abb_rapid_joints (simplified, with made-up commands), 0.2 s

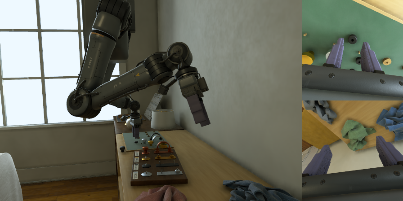R joints -24 5 30 139 -1 -99 0, 284 -480 327, 21 -39 -90, 42 86 -27, 94. L joints -25 -8 56 101 -59 -71 18, 122 456 60, 0 0 -100, -26 96 0, 38. Torso joints 604. Base. Camera 77 -1115 448, 10 99 -9, 99 -10 -3
T_ROB_R: MoveAbsJ [-23.9,4.7,30.2,138.7,-0.8,-98.7,0.3], v10, fine, tool0;
T_ROB_R: g_MoveTo 94.0;
T_ROB_L: MoveAbsJ [-25.2,-8.4,56.3,100.8,-59.2,-70.8,17.8], v10, fine, tool0;
T_ROB_L: g_MoveTo 37.6;
Set_torso [603.6];
Set_base [0.0,0.0,0.0];

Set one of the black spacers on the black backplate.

T_ROB_R: MoveAbsJ [-24.0,4.8,30.2,138.7,-0.8,-98.7,0.4], v10, fine, tool0;
T_ROB_L: MoveAbsJ [-26.2,-7.9,54.7,100.4,-56.8,-69.7,17.1], v40, fine, tool0;
